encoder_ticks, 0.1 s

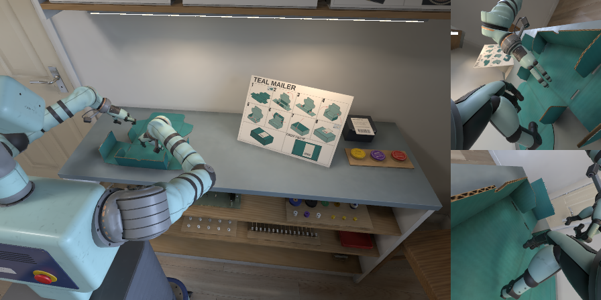R joints 54 24 -43 81 75 -69 -19, 561 -11 27, 33 -5 -94, 17 99 0, 80, tips 14 -8 103, 19 78 107, 3 90 105. L joints 63 38 -43 73 104 -74 -38, 609 106 103, 32 1 -95, -5 100 -1, 30, tips 12 -10 91, 13 -69 92, 5 -36 63. Torso joints 279. Base. Camera -208 -455 820, 70 10 -71, 13 -99 -1
2659,2324,1554,2967,2896,1265,1828,80,14,-8,103,19,78,107,3,90,105,2768,2479,1563,2880,3230,1202,1612,30,12,-10,91,13,-69,92,5,-36,63,279,0,0,2048

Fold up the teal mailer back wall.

2648,2312,1547,2947,2875,1290,1807,81,13,-10,103,18,88,104,4,91,105,2765,2477,1565,2882,3217,1212,1604,30,12,-10,90,13,-69,92,5,-36,62,279,0,0,2048
